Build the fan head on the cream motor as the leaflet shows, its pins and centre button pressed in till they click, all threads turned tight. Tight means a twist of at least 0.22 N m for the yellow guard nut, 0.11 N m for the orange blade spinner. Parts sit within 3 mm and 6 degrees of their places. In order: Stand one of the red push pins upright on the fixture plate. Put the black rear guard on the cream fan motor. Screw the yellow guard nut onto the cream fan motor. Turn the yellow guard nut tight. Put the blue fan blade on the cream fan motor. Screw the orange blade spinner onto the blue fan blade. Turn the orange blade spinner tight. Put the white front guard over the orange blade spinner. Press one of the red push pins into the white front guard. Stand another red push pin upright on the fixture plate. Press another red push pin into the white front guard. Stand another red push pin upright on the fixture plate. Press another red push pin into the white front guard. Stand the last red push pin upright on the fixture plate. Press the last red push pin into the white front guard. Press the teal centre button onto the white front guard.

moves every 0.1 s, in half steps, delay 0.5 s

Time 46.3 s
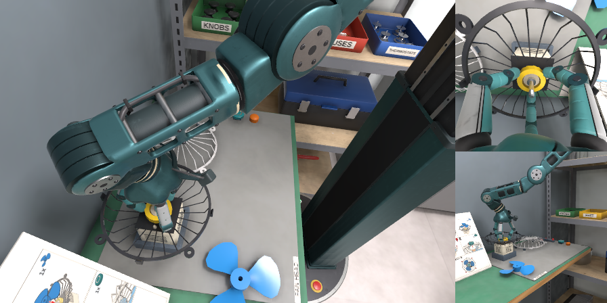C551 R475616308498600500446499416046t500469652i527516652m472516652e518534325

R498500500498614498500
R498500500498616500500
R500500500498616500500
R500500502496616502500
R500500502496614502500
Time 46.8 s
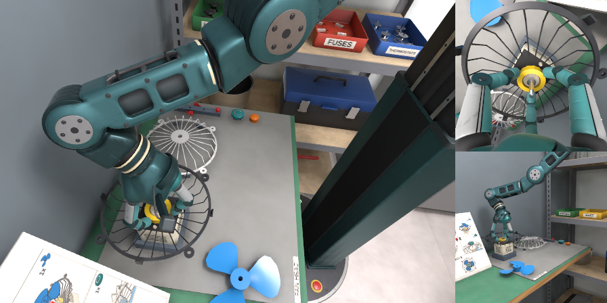C551 R475616308499600501401499517046t500469652i527516652m472516652e516536334

R500500500498614502500
R500500500500616502500
R500500500500612502500
R502500500498606502500
R500500500498592504500
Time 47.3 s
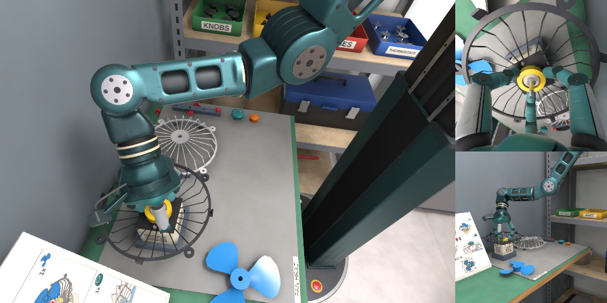C551 R475616308500600501467499594046t500469652i527516652m472516652e531550344

R500500498500554504500
R500498498500518502500
hold
hold
R500498498500502500500t500506498i491494497m509495497
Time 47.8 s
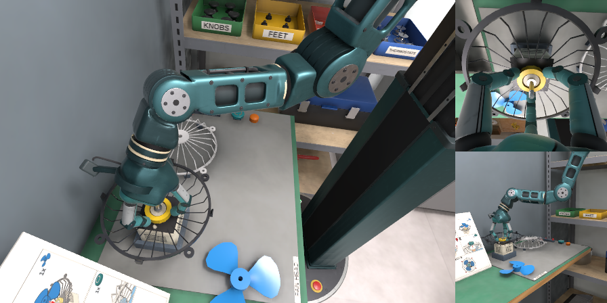C551 R475617308501600500565499576046t500469652i527516652m472516652e546557347

R502498498500496500500t500502499i497498499m503498499
R502498500500458500500t500499500i501500500m499500500
R502496500500420500500t500499500m499501500
R500496500500400500500t500498500i501501500m498501500
R500498500500390500500t500498500i502501500m498501500
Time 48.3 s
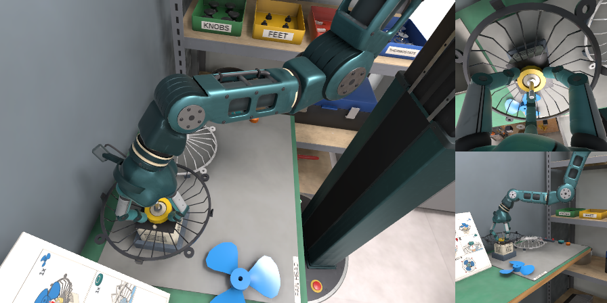C551 R475617308500600500581500559046t500470652i527516652m472516652e549558346

R500500500498386500500t500496500i503502500m497502500
R498500500498386500500t500497500
R498498502500386500500m498501500
R498498502500386500500t500499500
R498500500500386498500
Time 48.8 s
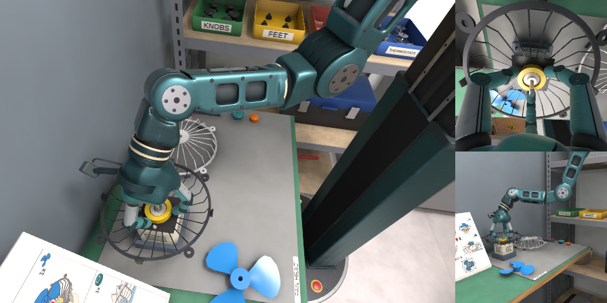C551 R475616308500600501553499585050t500467652i530517653m471517652e544556347

R500500500502386500500
R500498500502388502500t500499500
R500498500502388500500
R500500500502386500500
R500500500502386502500
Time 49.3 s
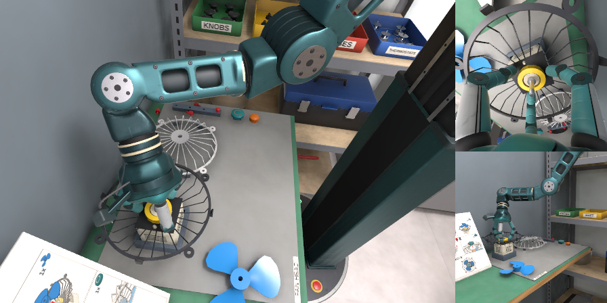C551 R475616308499600500451500587058t500463652i533519653m468519652e527547343

R500498500502386502500
R500498500502386500500
R500500500504386500500
R498500500502386502500
R498502498502386502500
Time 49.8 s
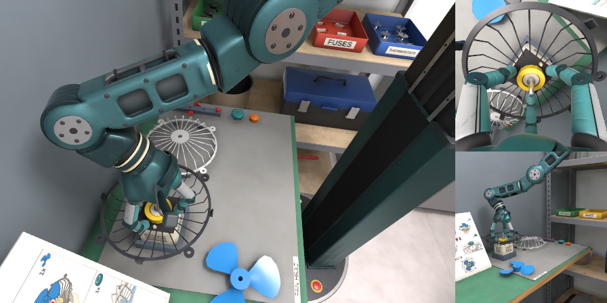C551 R475616308499600499400499500059t500462652i533519653m468519652e514532331

R500502500502386502500
R500500500502386502500
R500500500500386502500
R500500500500388502500
R502500500500386502500
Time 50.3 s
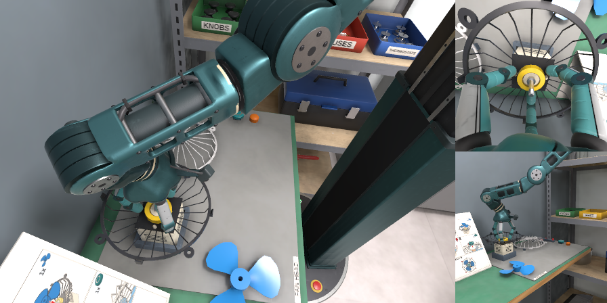C551 R475616308500600499461499408059t500462652i533519653m468519652e521537326

R502502498500386502500
R500502500500386502500
R500500500498390502500
R500500500498398500500
R498500500498420502500
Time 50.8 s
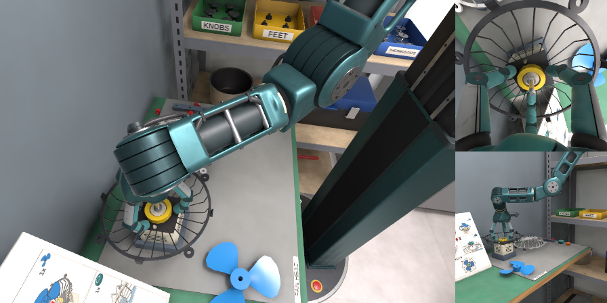C551 R474616308501600500562499421059t500462652i533519653m468519652e538550333

R496498500498458502500
hold
hold
hold
R502500500t500504500i495497499m504498500
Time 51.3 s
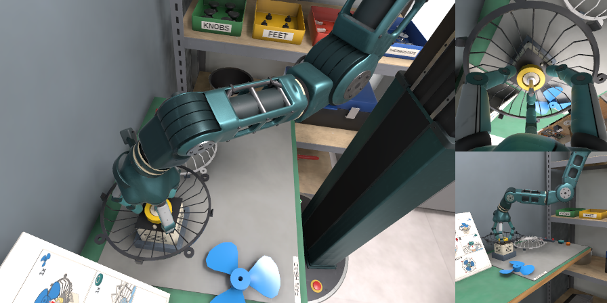C551 R475616308501600501600499504059t500462652i533519653m468519652e549557343

R502500500500502500500
Rt500504500i495497500m504498500
Rt500504500i500500501m504498500
Rt500504500i501500500m504498500
R500502500500506500500t500501500m501500500
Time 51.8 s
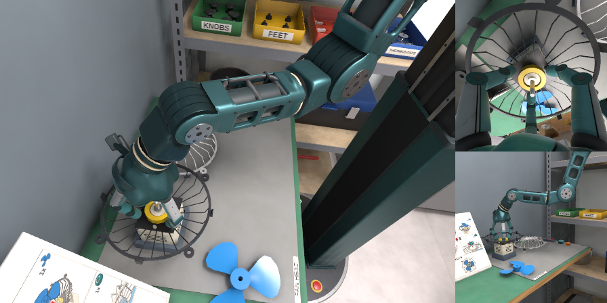C551 R474616308500600500595500531059t500462652i533519653m468519652e549557345

R500502500500542500500t500502499i493496497m504497498
R500500502500582500500t500506498i488493496m510495496
R500500502500602500500t500510497i486492495m513493495
R500500500500610500500i488493496
R500500500500614500500
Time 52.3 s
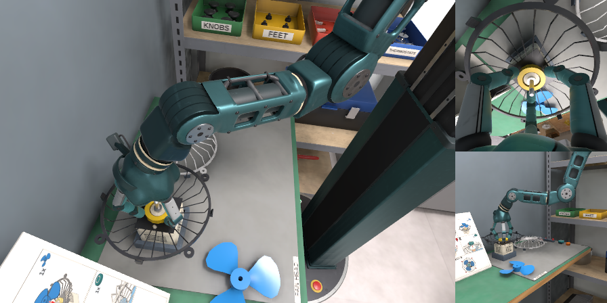C551 R475616308500600500595500530050t500467652i530517653m472516653e549558345

R500500500500614500500m511493496
R500500500500614500500
R500500500500614498500
R500500500500614498500
R500500500500614500500
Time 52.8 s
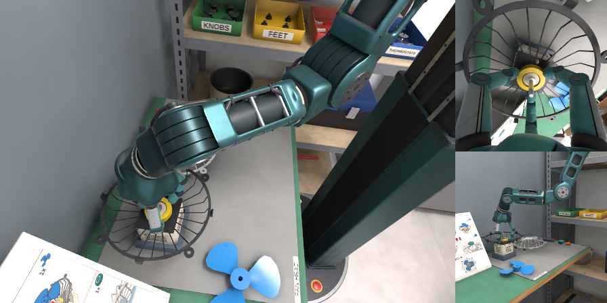C551 R475616308500600500592500460046t500468652i528516652m474515652e545555339

R502498500498614500500
R502498500498614500500
R502500500498614500500
R500500500498612500500m511492496
R500498500498614498500i489492497m511492496
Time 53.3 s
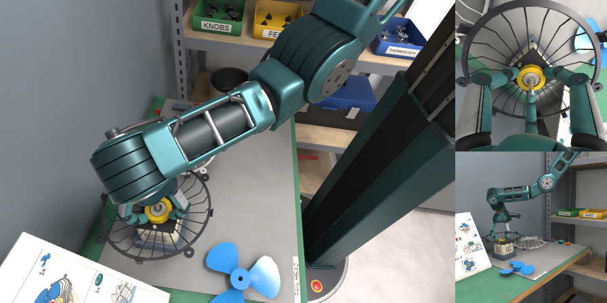C551 R475616308500600499519499402046t500468652i528516652m474515652e529544327

R500500498498614498500i489492496m511492495
R500500498498614500500i489492496m511492495
R500500498498614500500i489492496m511492495
R500500498498614500500i489492496m510492496
R500500498498612500500i489492496m510491496
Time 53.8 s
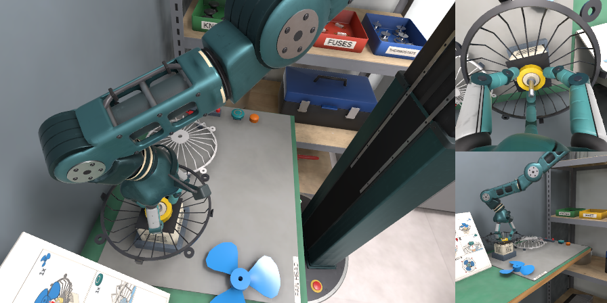C551 R475616308498600500423499436046t500468652i528516652m473515652e514530326

R502500498498612498500i490493497m510491496
R500500498498614500500t500510497i490492496m510491496
R500500498498614500500i490492496m510491496
R500500498500614502500i490492496m510491496
R500500498500614502500i490492496m510491496
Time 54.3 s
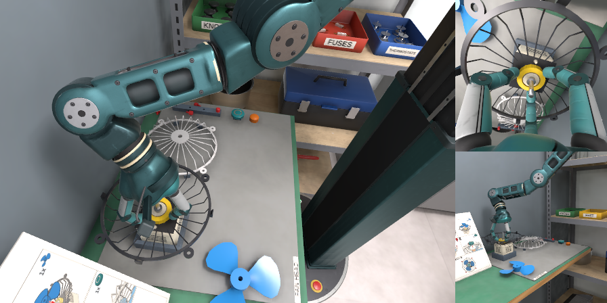C551 R475616308499600501411499546046t500467652i527516652m473515652e519540338

R500500498500614502500i490492496m510491496
R500500498500608500500i489492496m510490496
R500500500500602502500i489492496m510490496
R498500498500578502500i489492496m509490496
R498500498500538502500i489492496m509490496
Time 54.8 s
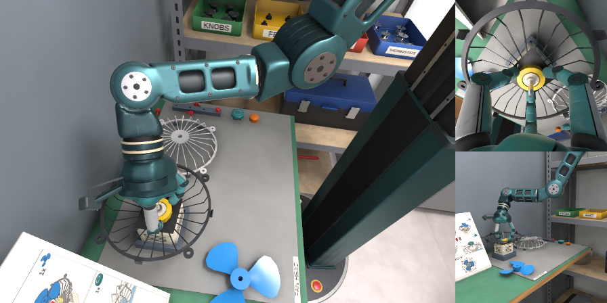C551 R475616308500600501497499600046t500468652i527516652m473515652e537553346

Ri489492496m509490496
Ri489492496m510490495
Ri489492496m511490495
Rt500505498i495496498m505495498
R500500500t500501500i499500500m500500501
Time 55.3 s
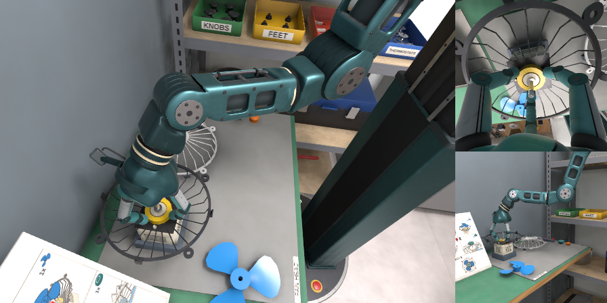C551 R475617308500600500579500562046t500468652i528516652m474515652e549557346

R500500500500480498500t500499500i501500500m499500500
R500500500502440498500t500498500i501501500m499501500
R500500502502410500500t500498500i501501500m498501500
R500500502500396500500t500497500i502501500m497501500
R500500502498390498500t500496500i503502500m496502500
R500500500498388498500
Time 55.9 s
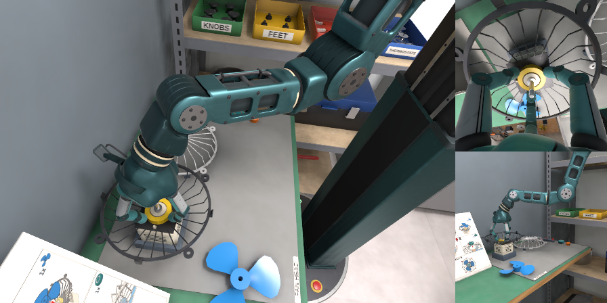C551 R475616308500600500581501558048t500468652i529517653m472516653e549558346

R500500500500388500500
R500500500500386500500
R500500500500386498500
R500498500502388498500
R502498502502388500500
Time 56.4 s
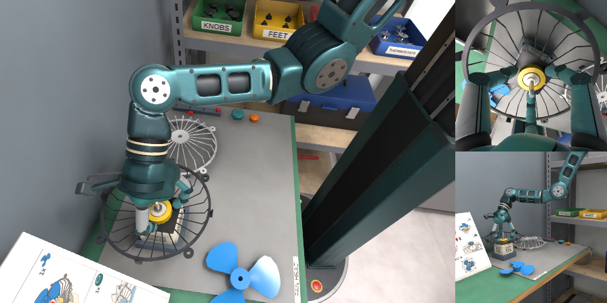C551 R475616308500600500505500600057t500463652i532519653m469518653e540555346

R502500502502388500500
R500500500502388500500
R500498500502388500500
R500498500502388500500
R500498498502388500500
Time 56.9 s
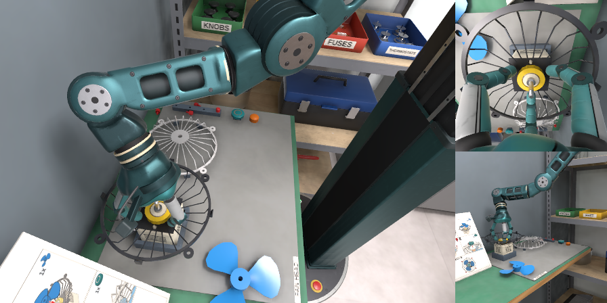C551 R475616308499600500415499553059t500462652i533519653m467519653e522543340

R500498500502402500500
R502500500502444500500
hold
hold
hold
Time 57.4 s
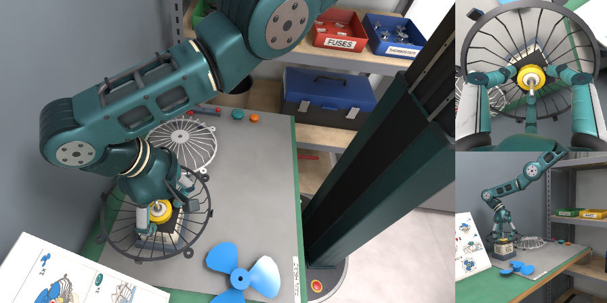C551 R475616308499600499412499453059t500462652i533519653m467519653e513530328

hold
R500500500t500504500i496498500m504498500
Rt500505500i495497500m505497500
Rt500505500i495497500m505497500
Rt500505500i495497500m505497500
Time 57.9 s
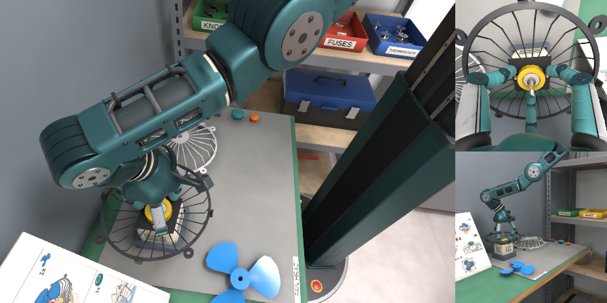C551 R475616308500600499433499425059t500462652i533519653m467519653e516531325

Rt500505500i495497499m501499499
R500500500500508500500t500502499m505497498
R500500500500544502500t500505498i491495497m510494497
R500500500498584502500t500509497i487493495m515492495
R500500500498604500500t500510497i487492495
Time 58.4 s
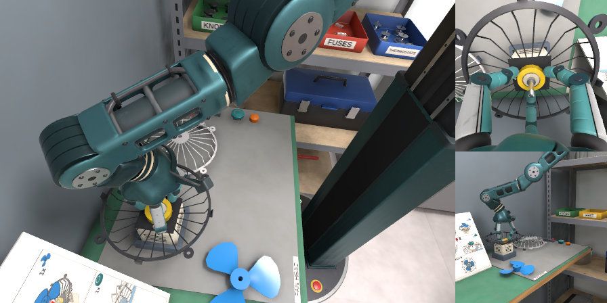C551 R475616308499600499433499426050t500467652i529517653m471517653e516532325

R496500502498610500500t500508497m515491494
R498500502498610498500m515491494
R498500502498608498500
R498500502498608498500
R500500502498610500500i488494495
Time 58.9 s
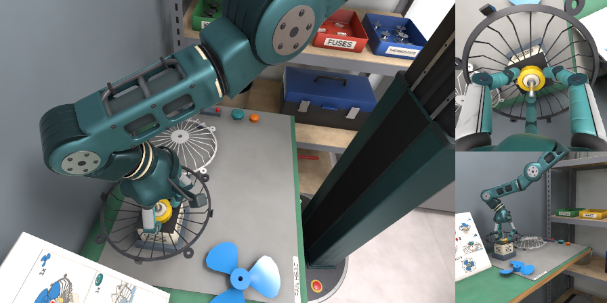C551 R475616308498600499409498459046t500470652i527515652m471516653e514531327

R504502502498610500500
R502502500500608500500
R502502500500608500500
R502502500498610500500
R502502500498610502500
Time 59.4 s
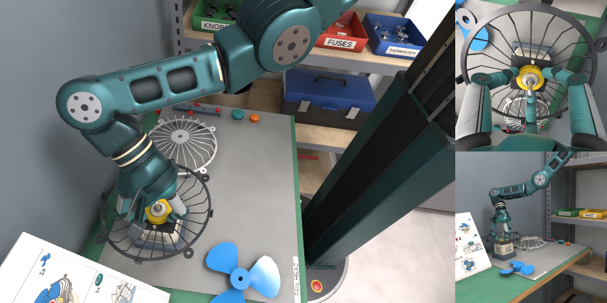C551 R474616308499600500412499547046t500468652i526515652m472516653e519540338

R502502500500606502500
R502500498500598502500
R502500498500586502500
R500500498500572502500
R500502498500558502500i489494497m511492496
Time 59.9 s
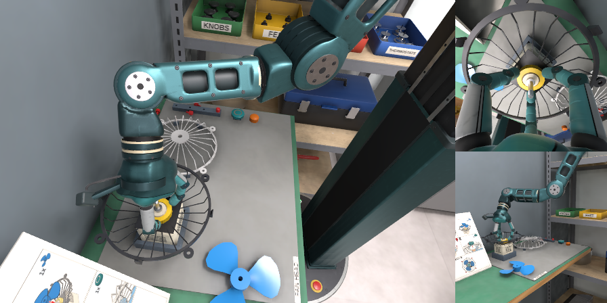C551 R475616308501600500505500600046t500469652i526515652m472516653e536553346

R500508498502534502500t500502500i495497499m505497499
R498508498t500500501i494497499m506496499
Rt500501500i493496498m507496498
Rt500502499i492495498m509495497
R498502498500500500500t500503499i491495497m510494496
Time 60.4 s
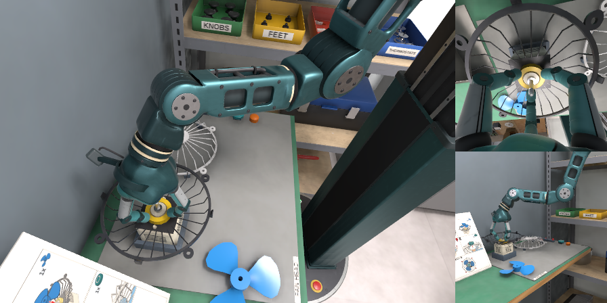C551 R475615308500600499575500566037t500475650i524514650m476514651e548557347

hold
hold
hold
R500500500500500500500
hold
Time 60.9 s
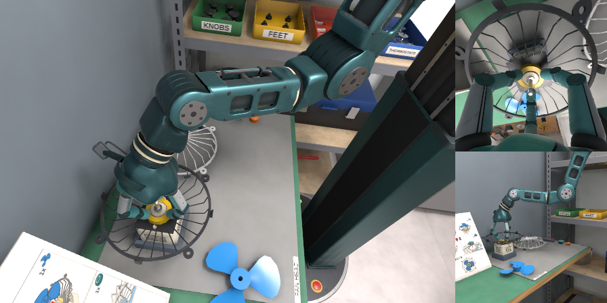C551 R475615308500600500581500559036t500475650i523514651m476514651e549558346

hold
hold
hold
R498506498t500502499i493496497m508495497
R498508496502502500500t500496500i500500499m501500499
R498510496t500490502i507504501m493504501
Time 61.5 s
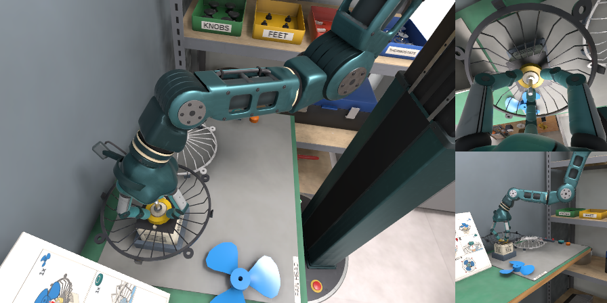C551 R475615308501600499581500558036t500475651i523513651m476514651e549558347

R498508498500494500500t500488502i509505502m491505501
R498508500500470500500t500489502i510506502m490506502
R500506500500446500500t500496501i508505502m495503501
R500498502500434502500i502501500
R502498502498436500500t500501500
R500502502498460500500
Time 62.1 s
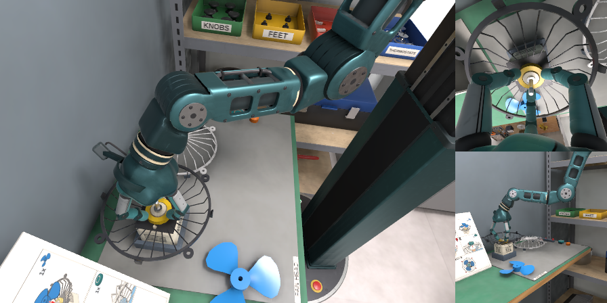C551 R475615308500600500581500558044t500468652i525515650m474515651e548557346

R498506500500486500500i499499500
Rm501500500
hold
hold
hold
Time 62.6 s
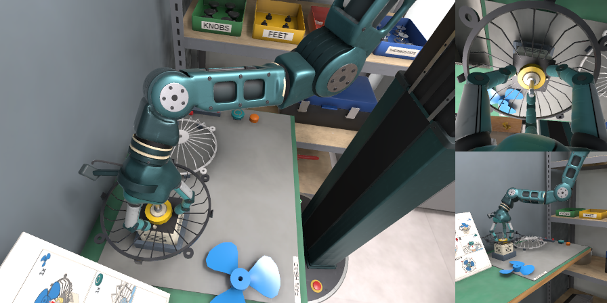C551 R475616308500600500544500590060t500462653i533519652m467519653e545557347

Rt500506500i496498500m505497500
hold
Rt500506500i496498500m505497500
Ri496498500m505497500
Rt500502499i499499500m502499499
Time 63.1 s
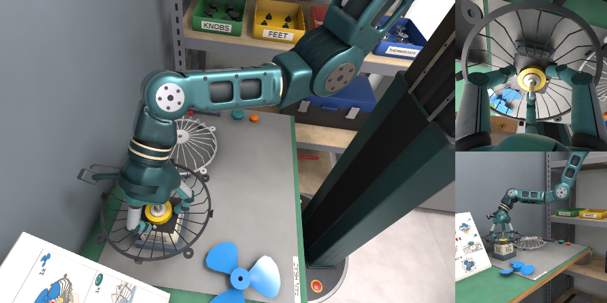C551 R475617308500600500542500591058t500462653i532519652m468519653e544556347

Rt500508497i491495497m510494496
Rt500515494i483490493m518490492
Rt500519493i478487490m523487490
Rm522487490
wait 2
R500500500500516500500
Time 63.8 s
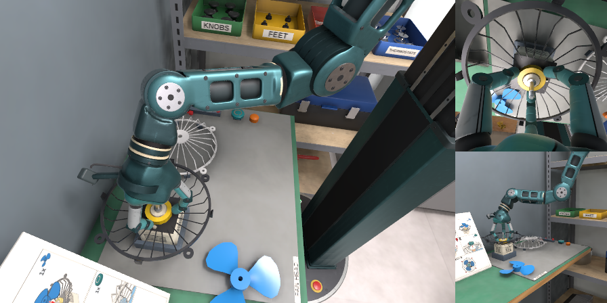C551 R475617308500600500542500591048t500468653i529516652m472516653e544556347

R500500500500532500500
R500498500500538500500
R500498500500540500500
R500500500500542500500
R502500500500540500500
R502500500500526502500
hold
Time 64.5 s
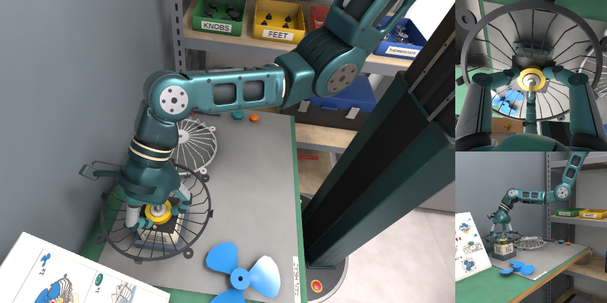C551 R475617308500600500552500586045t500470652i527516652m473516652e545557347

hold
hold
Rt500509497i488493496m511494496
Rt500501500i499500500m500500501
Rt500499500i501500500m499500500
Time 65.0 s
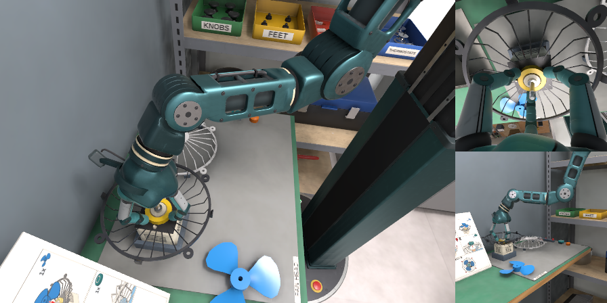C551 R475617308500600500575500567045t500471652i528516652m473516652e548557347

Rt500499500i501501500m499501500
R500500502t500498500i501501500m498501500
Rt500498500i502501500m498501500
Rt500494500i504502500m496502500
Rt500495500i502501500
Rt500497500
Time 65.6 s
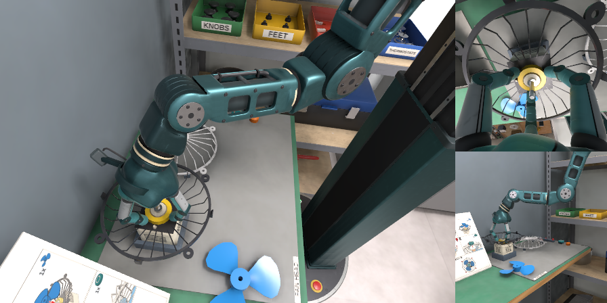C551 R475617308499600500576501565049t500468653i530517652m472516653e549558347

hold
hold
hold
hold
R500498500500494500500
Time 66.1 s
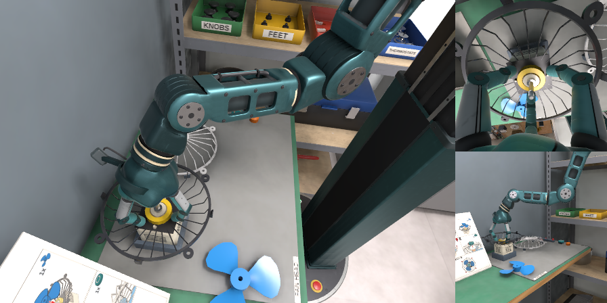C551 R475617308499600500577500564059t500462653i533519653m468519653e549558347

R500496500500460498500
R500492500500422498500
R498494500500400500500
R498498500500392500500
R498500502500388500500
R498498500498388500500
R498498500500388500500
R500500500500388498500
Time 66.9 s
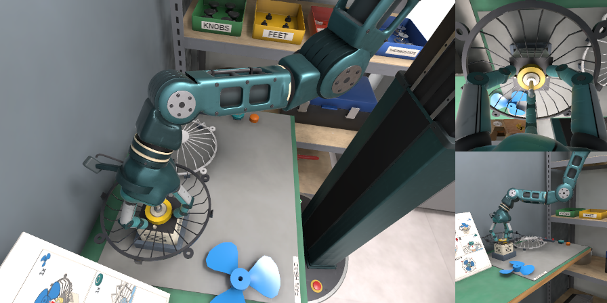C551 R475616308500600500554499584059t500462653i533519653m468519653e546557347

R500500500500388498500
R500498500500388500500
R500498500502388502500
R500498500502388502500
R500500500502388500500
